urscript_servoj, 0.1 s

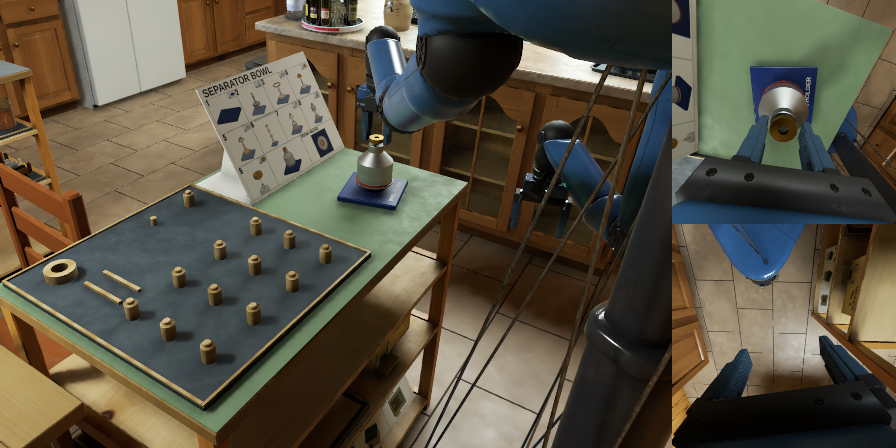R joints 17 -9 115 0 -107 31, 360 -302 879, -2 1 -100, 75 66 -1, 94. L joints -23 54 48 0 -102 148, 663 -34 1038, 0 0 -100, -82 -57 0, 44. Torso joints 750. Base. Camera -429 647 1579, 75 -40 -53, -45 -89 2
servoj([0.3000, -0.1492, 2.0020, 0.0014, -1.8743, 0.5466]) # right
rq_move(0) # right
servoj([-0.4050, 0.9448, 0.8363, -0.0001, -1.7808, 2.5792]) # left
rq_move(137) # left
set_torso([0.750])
set_base([0.000, 0.000, 0.0000])

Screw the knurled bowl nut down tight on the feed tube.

servoj([-0.4050, 0.9436, 0.8374, -0.0001, -1.7809, 2.5784]) # left
rq_move(185) # left
set_base([0.000, 0.000, 0.0002])
